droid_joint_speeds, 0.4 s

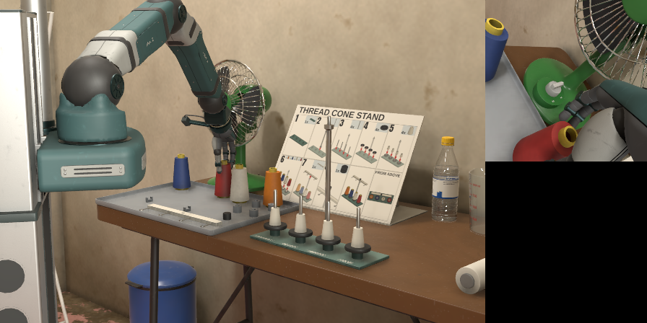R joints -60 60 75 8 0, 400 616 834, 0 0 -100, 50 86 0, 53, tips 15 13 124, 24 81 125, 6 81 125. Torso joints 643. Base. Camera 114 -1384 1233, 17 97 -19, 99 -17 0

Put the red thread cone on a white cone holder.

[0.00, 0.01, 0.00, 0.00, 0.00, 0.55, 0.000, 0.015, 0.000, 0.000, -0.013, 0.000, 0.000, -0.013, 0.000, 0.000, 0.000, 0.000, 0.000]
